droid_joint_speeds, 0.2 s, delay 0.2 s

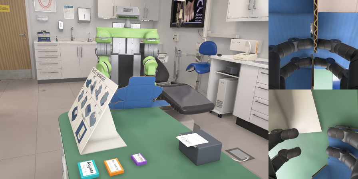R joints -1 9 69 38 32 -104 -145, 694 -187 764, 49 0 -87, -87 1 -49, 44, tips 18 -30 131, 18 30 131, -18 30 131, -18 -30 131. L joints -11 14 73 27 65 -153 -6, 575 99 760, 0 0 -100, -14 99 0, 1, tips 18 10 131, 18 -7 131, -18 -8 131, -18 8 131. Torso joints 463. Base. Camera 1882 -158 1216, -96 12 -27, 11 99 3

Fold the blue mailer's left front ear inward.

[0.00, 0.01, 0.00, 0.00, 0.00, 0.00, 0.00, 0.63, 0.000, 0.000, 0.000, 0.000, 0.000, 0.000, 0.000, 0.000, 0.000, 0.000, 0.000, 0.000, 0.00, -0.02, -0.13, 0.12, -0.09, 0.11, -0.09, 1.00, 0.000, -0.005, -0.015, 0.000, 0.024, -0.022, 0.000, 0.031, -0.016, 0.000, -0.031, -0.016, 0.000, 0.000, 0.000, 0.00]
